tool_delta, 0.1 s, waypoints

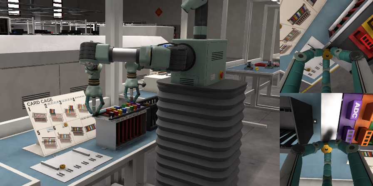R -44 428 1865, 1 100 0, -88 1 -47, 17, tips 0 -16 145, 15 4 145, -14 12 146. L -240 429 1590, 0 100 0, 81 0 59, 18, tips 0 19 146, 12 -9 146, -14 -9 146. Base. Camera 627, 0 20 98, 100 -2 0

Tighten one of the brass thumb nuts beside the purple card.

R498502499499499500483t500506497i491498496m507492496 L500502499500500500486t500493497i494507496m507504496 B500500500
